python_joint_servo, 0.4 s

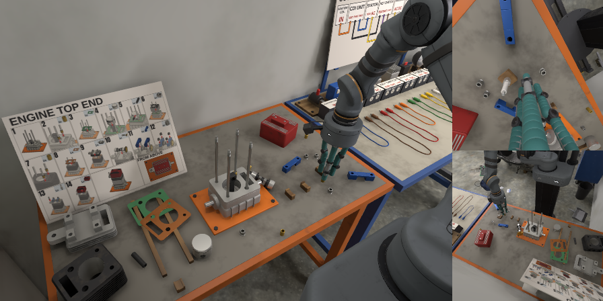R joints 80 -68 46 110 -6 28 65, 439 -229 46, 0 1 -100, -100 -8 0, 25. Torso joints 789. Base. Camera 35 383 684, 65 -39 -65, -50 -86 2
arm.servo_j([1.393, -1.180, 0.806, 1.915, -0.107, 0.484, 1.140])
arm.gripper.move(0.025)
torso.move(0.789)
base.move(0.000, 0.000, 0.000)

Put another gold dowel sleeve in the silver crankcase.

arm.servo_j([1.384, -1.174, 0.839, 1.902, -0.122, 0.460, 1.168])
